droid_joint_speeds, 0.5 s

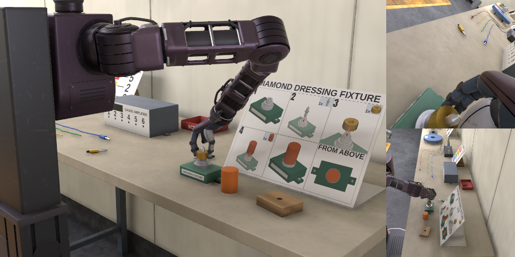R joints 98 39 -132 105 -51 26 116, 416 -68 920, -1 0 -100, -8 100 0, 28, tips 12 19 104, 20 60 105, 4 60 105, -8 36 47, -18 35 42. Torso joints 732. Base. Camera -503 -943 1322, 69 68 -25, 71 -71 0

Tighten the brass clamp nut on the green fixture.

[0.00, 0.00, 0.00, 0.00, 0.00, 0.00, 0.00, 0.60, -0.010, -0.040, 0.009, 0.003, 0.027, 0.005, -0.001, 0.022, 0.006, 0.000, 0.000, 0.000, 0.000, 0.000, 0.000, 0.000, 0.000, 0.000, 0.000]
